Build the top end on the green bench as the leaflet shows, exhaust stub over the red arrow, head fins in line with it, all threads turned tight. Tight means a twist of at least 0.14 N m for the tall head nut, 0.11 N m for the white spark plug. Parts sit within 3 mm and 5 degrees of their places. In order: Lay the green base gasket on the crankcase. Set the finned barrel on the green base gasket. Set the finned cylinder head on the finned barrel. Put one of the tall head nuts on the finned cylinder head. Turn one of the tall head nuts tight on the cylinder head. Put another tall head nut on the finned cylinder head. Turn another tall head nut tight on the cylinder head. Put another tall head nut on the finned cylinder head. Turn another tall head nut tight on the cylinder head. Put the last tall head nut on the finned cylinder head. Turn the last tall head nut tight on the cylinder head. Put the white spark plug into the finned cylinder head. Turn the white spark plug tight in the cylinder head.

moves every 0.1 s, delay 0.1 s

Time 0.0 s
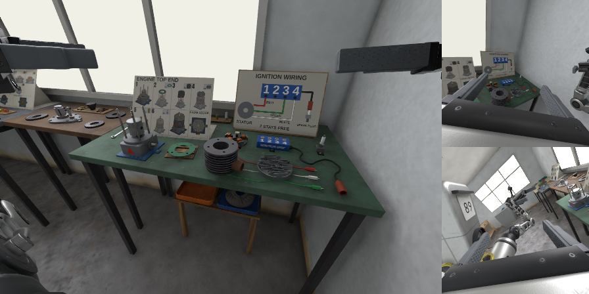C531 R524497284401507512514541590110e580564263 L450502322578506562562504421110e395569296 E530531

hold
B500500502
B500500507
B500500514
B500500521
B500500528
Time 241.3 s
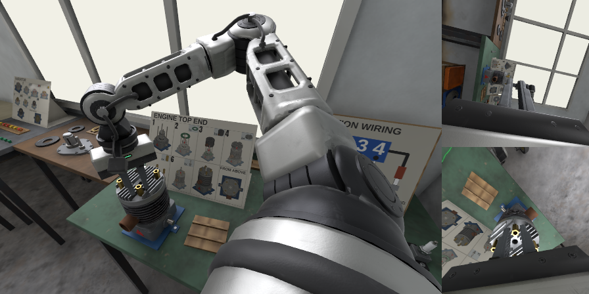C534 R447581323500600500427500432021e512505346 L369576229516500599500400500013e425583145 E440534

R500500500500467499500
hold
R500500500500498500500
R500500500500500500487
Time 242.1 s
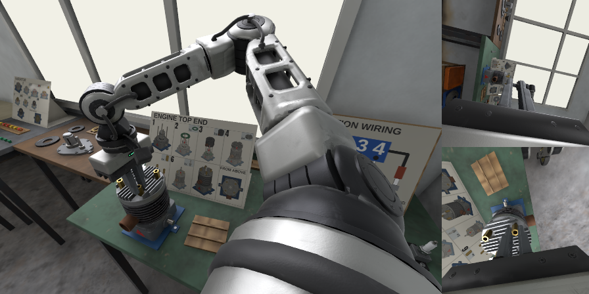C534 R447581323500600500458500409012e512506347 L369576229516500599500400500013e425583145 E440534

R500500500500522500504
R500500500500542500500e500496498
R500500500500553500500
R500500499500555500500
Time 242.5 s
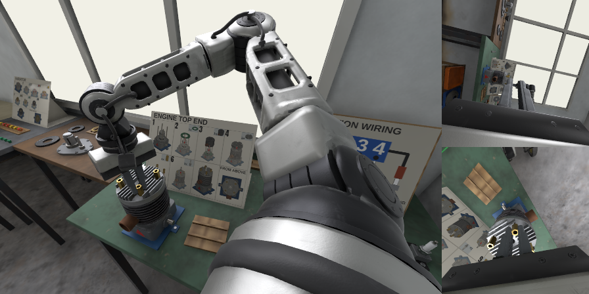C534 R447580323500600500425500434012e512504346 L369576229516500599500400500013e425583145 E440534

R500500499500555501500
R500500499500554501500e499494497
R499500499500554500500
R499500499499555500500
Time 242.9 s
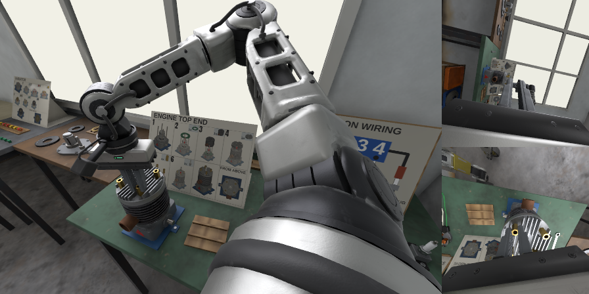C534 R447581323500600501400500508012e512501344 L369576229516500599500400500013e425583145 E440534

R499500499500555501500
R499500499500555501500e498492495
R499500499500555501500
R498500499499555501500e499499499
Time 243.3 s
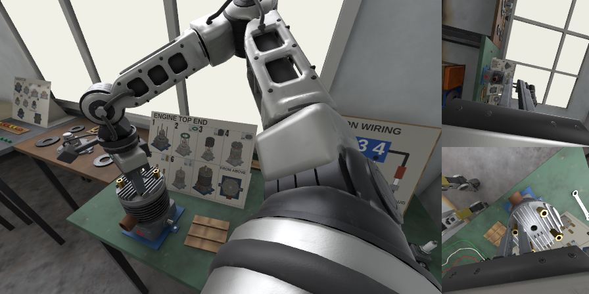C534 R447581323500600500437500578012e511497342 L369576229516500599500400500013e425583145 E440534

R498500500499554501500
R498500500500554501500e500501500
R498500500500555500500e500502501
R498500500500555500500e499500500
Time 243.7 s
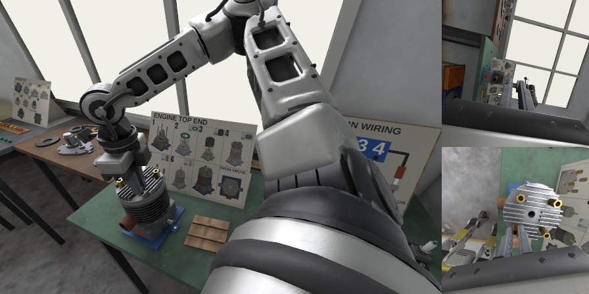C534 R447581323500600500512500599012e510496342 L369576229516500599500400500013e425583145 E440534

R498500500500555501500e499500500
R498500500500555501500
R498500501500555500500e500502501
R498500501500555500500
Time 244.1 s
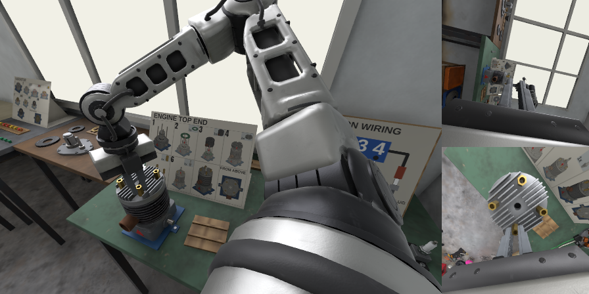C534 R447581323500600500580500560012e510495341 L369576229516500599500400500013e425583145 E440534

R498500501500555501500e500502501
R499501501500554501500e500502501
R499501501500554500500e500500500
R499501501500555500500e500501501
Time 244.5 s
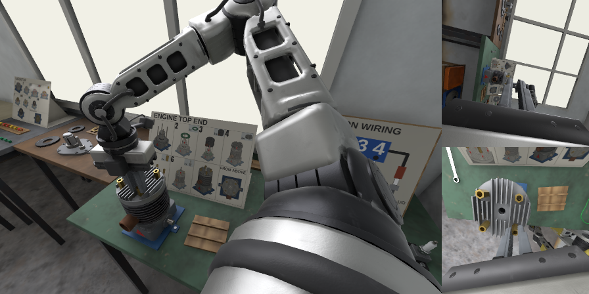C534 R447581323500600500599500484012e510496342 L369576229516500599500400500013e425583145 E440534

R499501501500555500500
R499501501500551500510e498494496
R500500501500533500509
hold
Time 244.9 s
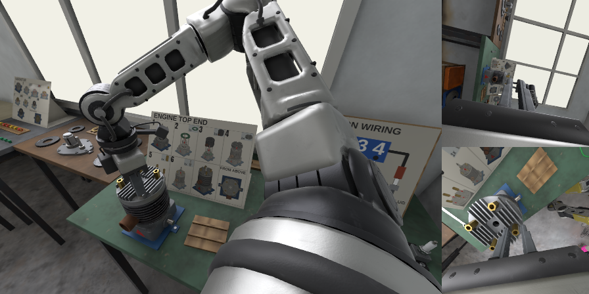C534 R447581323500600500561500421022e510495341 L369576229516500599500400500013e425583145 E440534

R500500500
hold
hold
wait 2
R500500500500478500500
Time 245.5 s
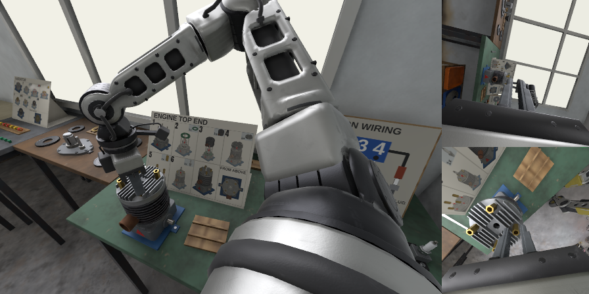C534 R447581323500600500558500418021e510494340 L369576229516500599500400500013e425583145 E440534

R500500500500455500500
R500500500500446500500e503512508
R500500500501446500500
R501500500501445500500
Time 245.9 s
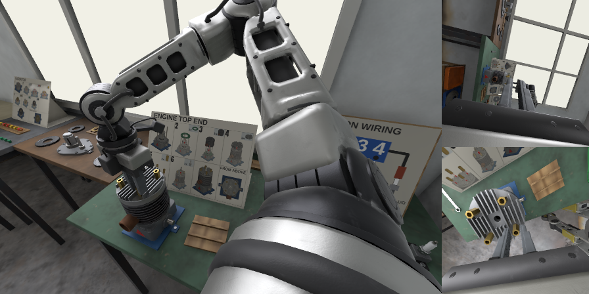C534 R447581323500600500591500458021e510497342 L369576229516500599500400500013e425583145 E440534

R500500500500445500500e503511506
R500500500500445500500
R500500500500446500500
R500500500500445500500e502509505
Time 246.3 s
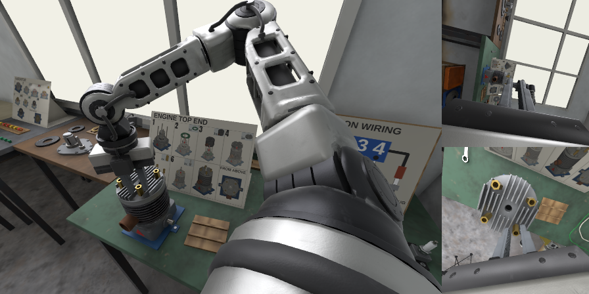C534 R447581323500600500593500536021e512501344 L369576229516500599500400500013e425583145 E440534

R500500500500445500500
R500501500500446500500
R500500500500446500500e501507503
R500500500500445500500e501501501
